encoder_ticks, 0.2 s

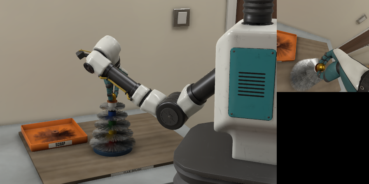R joints 41 9 81 -31 -108 62, 536 -396 983, 0 0 -100, 16 -99 0, 27, tips 15 24 124, 24 65 125, 7 66 125, -10 42 56, -22 42 51. Torso joints 359. Base. Camera -97 1001 1468, 34 -89 -29, -93 -36 0
2516,2150,2975,1701,817,2756,27,15,24,124,24,65,125,7,66,125,-10,42,56,-22,42,51,359,0,0,2048

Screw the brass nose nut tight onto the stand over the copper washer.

2454,2195,3094,1834,882,2564,31,15,22,124,24,68,125,7,68,126,-10,42,56,-21,42,51,359,0,0,2048
